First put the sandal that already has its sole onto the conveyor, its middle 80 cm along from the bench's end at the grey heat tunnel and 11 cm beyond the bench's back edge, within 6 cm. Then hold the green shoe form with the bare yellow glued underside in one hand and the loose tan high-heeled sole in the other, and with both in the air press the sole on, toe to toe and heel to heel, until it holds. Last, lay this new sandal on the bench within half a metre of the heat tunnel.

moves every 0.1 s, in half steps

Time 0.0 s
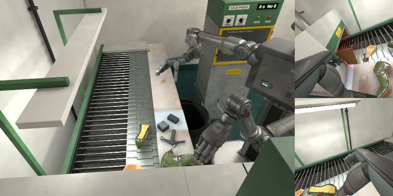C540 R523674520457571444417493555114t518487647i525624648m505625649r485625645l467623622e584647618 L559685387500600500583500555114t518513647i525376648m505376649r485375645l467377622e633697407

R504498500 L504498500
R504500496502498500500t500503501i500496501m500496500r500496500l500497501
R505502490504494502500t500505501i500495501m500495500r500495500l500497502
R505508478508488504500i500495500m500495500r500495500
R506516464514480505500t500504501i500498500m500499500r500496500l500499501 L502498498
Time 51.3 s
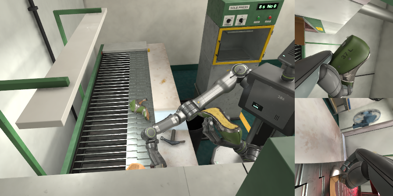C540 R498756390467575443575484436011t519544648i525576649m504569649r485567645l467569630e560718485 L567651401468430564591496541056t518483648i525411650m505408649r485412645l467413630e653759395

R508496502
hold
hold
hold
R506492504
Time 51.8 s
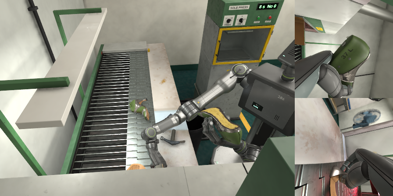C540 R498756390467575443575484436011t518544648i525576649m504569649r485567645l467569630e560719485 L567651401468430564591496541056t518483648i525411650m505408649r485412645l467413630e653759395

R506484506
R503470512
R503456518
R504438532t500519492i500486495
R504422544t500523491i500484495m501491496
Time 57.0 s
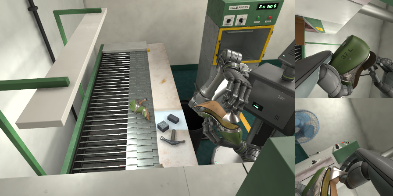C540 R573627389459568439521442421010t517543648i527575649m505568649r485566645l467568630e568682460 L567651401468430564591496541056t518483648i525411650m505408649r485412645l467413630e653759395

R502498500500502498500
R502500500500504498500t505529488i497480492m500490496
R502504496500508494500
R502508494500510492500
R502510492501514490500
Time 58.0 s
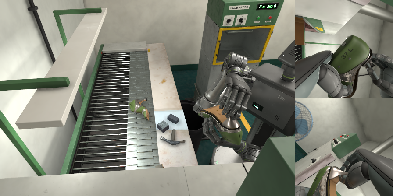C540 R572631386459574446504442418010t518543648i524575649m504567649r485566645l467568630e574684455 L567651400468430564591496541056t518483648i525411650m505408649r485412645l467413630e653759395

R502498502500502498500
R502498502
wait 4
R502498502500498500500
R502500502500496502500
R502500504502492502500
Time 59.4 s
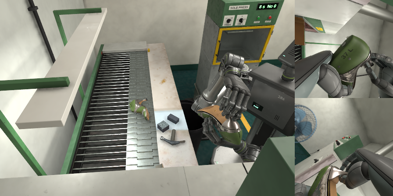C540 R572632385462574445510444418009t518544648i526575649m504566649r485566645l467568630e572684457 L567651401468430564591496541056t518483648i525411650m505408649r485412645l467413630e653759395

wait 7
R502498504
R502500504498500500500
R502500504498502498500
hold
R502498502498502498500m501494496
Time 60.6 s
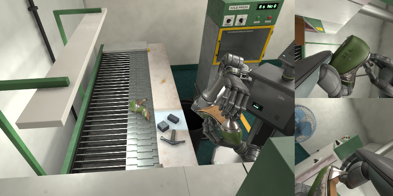C540 R572632386462574444509443418009t518544648i526575649m504565649r485566645l467568630e572685457 L567651401468430564591496541056t518483648i525411650m505408649r485412645l467413630e653759395

hold
hold
R504500502
hold
R504500504t504528489i497477491m501493497
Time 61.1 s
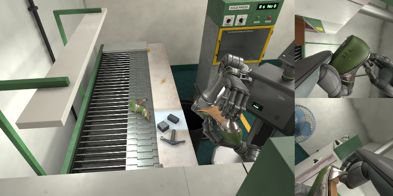C540 R572633385462574444508442419009t517544648i526575649m504566648r485566645l467568630e572685457 L567651401468430564591496541056t518483648i525411650m505408649r485412645l467413630e653759395

R504500504
hold
R502502502
R502502502
R502502502 Lt505465492i499521494r501502500
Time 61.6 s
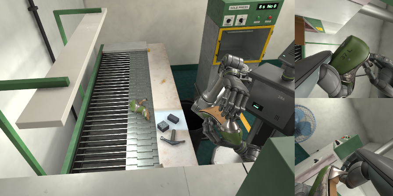C540 R572633386462574444508443419009t517544648i524575649m504566649r485566645l467568630e572686457 L567651401468430564591496541056t517483648i525411649m505408649r485412645l467413630e653759395

hold
R504502502500502500500
hold
hold
R502498504500500500500
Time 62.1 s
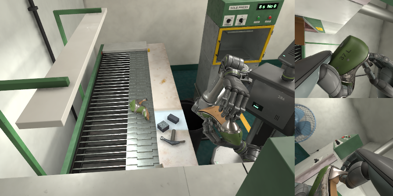C540 R572634385462574444508443418009t517545648i524576649m504566649r485566645l467568630e572686456 L567651401468430564591496541056t517484648i524412649m505408649r485412645l467413630e653759395

hold
hold
R502500504
R504500504500498500500
R504502504
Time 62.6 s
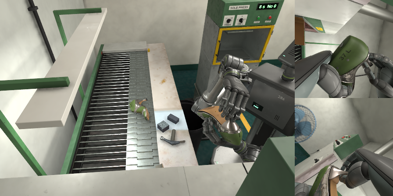C540 R572634386463574444508443418009t517545647i524576649m504566649r485566645l467568630e572686457 L567651401468430564591496541056t517484648i524412649m505408649r485412645l467413630e653759395

hold
R502502504500498500500
R504504504
R504504504500498500500
R502504504500498500500
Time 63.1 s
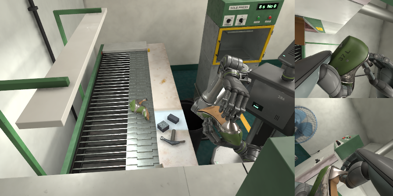C540 R573635386464574444510443419009t517545647i524576649m504567649r485566645l467568630e572687457 L567651401468430564591496541056t516484648i524412649m505408649r485412645l467413630e653759395

R502504504 Lt507464492i500520496m500511497
R502504504500498500500
Rt504525490i500475490
R502504504
hold
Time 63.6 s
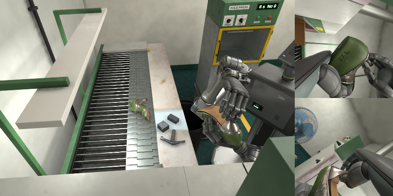C540 R573635386464574443511443419008t517546647i524577649m504567649r485566645l467568630e571688457 L567651401468430564591496541056t516484648i524412649m505408649r485412645l467413630e653759395

R502506504
hold
R502506504
R502506506 Lt509464492m500511497
R502506506
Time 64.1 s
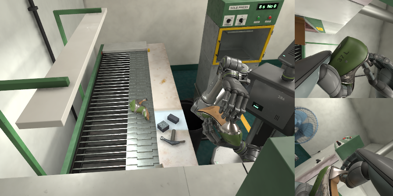C540 R573636386464574443511442419008t517547647i524577649m504567649r485566645l467568630e571688457 L567652401468429563591496541055t516484648i524412649m504408649r485412645l467413630e653760395

R502506504
R502506504
R502508504t504522491i499472489m501491496
hold
hold
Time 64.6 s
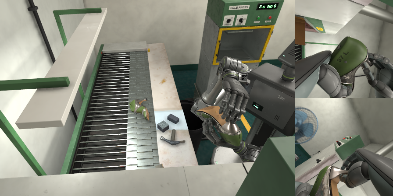C540 R573636386464574443511442419008t517547647i524578649m504568649r485566645l467568630e572689457 L567652401468429563591496541055t516484648i524413649m504408648r485412645l467413630e653760396

Lt504464492i500517497m501509499r500505499
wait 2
R500506504
L504488502
R500508504
R502508504
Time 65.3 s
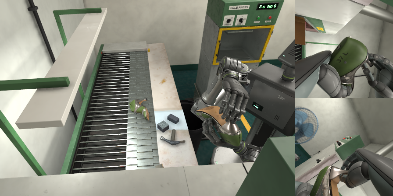C540 R573636386464574443511442419008t517547647i524578649m504568649r485566645l467568630e572689457 L567652400468429563591496541055t514484648i524413649m505408649r485412645l467413630e653760396

hold
R500510504
hold
R500510504t505521492i500473490
R500510504
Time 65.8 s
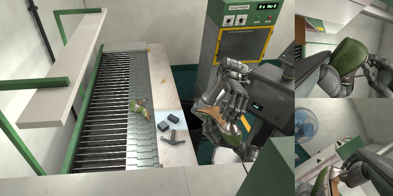C540 R573637386464573442511442419008t517547647i525578649m504568649r485566645l467568630e572690457 L567652400468429563591496541055t514484648i524413649m505408649r485412645l467413630e653760396

R500512504
hold
R498512504i498474491
R498512504i498473490
Ri498474490
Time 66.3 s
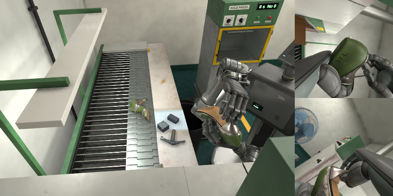C540 R573637386464573442511442419007t517548647i526579650m504567649r485566645l467568630e572691457 L567652400468428562591496541055t513484648i525413649m505408649r485412645l467413630e653760396

R500512504
R500512504
Ri497472489
R498514504i497473491
Rt504527487i498478493
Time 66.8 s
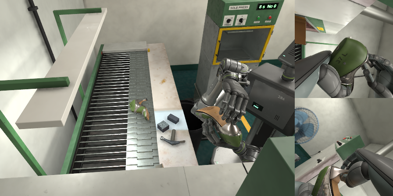C540 R573638386464573442511442419007t517549646i524580650m504567649r485566645l467568630e572691457 L567652400468428562591496541055t513484648i525413649m505408649r485412645l467413630e653760396

R498514504
hold
R500512502t505524489i499475493m501490495
R500512502
hold
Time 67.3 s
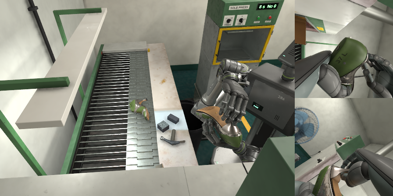C540 R573639386464573442511442420005t516553645i525583650m503568650r485566645l467568630e572692457 L567652400469428561591496541055t514484648i525413649m505408649r485413645l467413630e653760397

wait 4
R498512504
hold
R498514504
hold
R500514502
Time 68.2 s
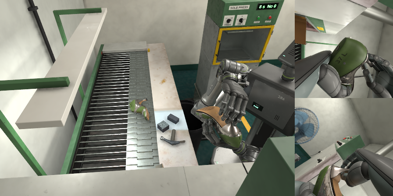C540 R573639386465573442511441420005t516554645i526584650m503568650r485566645l467568630e572693457 L567653400469427561591496541055t514484648i525413649m505408649r485413645l467413630e654760397

hold
R498514502
hold
R498514504
R498514504
R498516502
R498516502
hold
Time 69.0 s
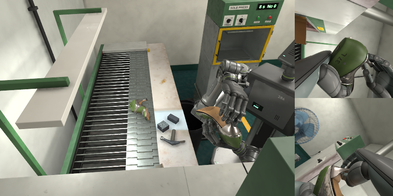C540 R574639386465573441511441420005t516554645i526584650m503569650r485566645l467568630e572693457 L567653400469427561591495541055t514484648i525413649m505408649r485413645l467413630e654761397

R498516502
hold
R498516504
R498518504
hold
R496518502
hold
